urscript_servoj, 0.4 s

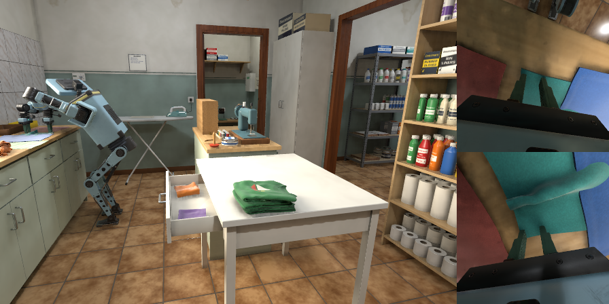R joints 126 7 -91 68 94 -91 -108, 583 -8 899, 0 0 -100, 19 98 0, 28. L joints 150 10 -112 110 -68 67 95, 405 0 900, 1 0 -100, -8 100 0, 27. Torso joints 340. Base. Camera -594 2554 1291, -23 -94 -25, -97 23 1
servoj([2.2026, 0.1203, -1.5863, 1.1848, 1.6447, -1.5959, -1.8865]) # right
rq_move(190) # right
servoj([2.6231, 0.1829, -1.9602, 1.9268, -1.1861, 1.1607, 1.6501]) # left
rq_move(192) # left
set_torso([0.340])
set_base([0.000, 0.000, 0.0000])

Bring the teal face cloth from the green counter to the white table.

servoj([2.1917, 0.1195, -1.5895, 1.1833, 1.6369, -1.5883, -1.8877]) # right
servoj([2.6136, 0.1798, -1.9683, 1.9262, -1.1968, 1.1524, 1.6532]) # left
